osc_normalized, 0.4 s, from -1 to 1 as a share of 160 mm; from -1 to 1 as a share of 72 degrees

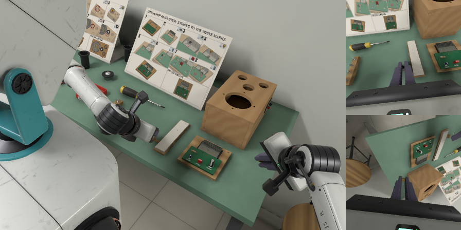R 545 -275 910, 52 39 -76, 16 83 53, 11. L 481 69 843, 71 6 -71, 9 -100 0, 9. Base. Camera -27 -328 1469, 64 41 -65, 60 -79 9

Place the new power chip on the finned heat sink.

[0.000, 0.000, 0.000, 0.000, 0.000, 0.000, 1.00, 0.115, -0.314, 0.197, 0.000, 0.000, 0.000, 1.00, 0.000, 0.000, 0.000]
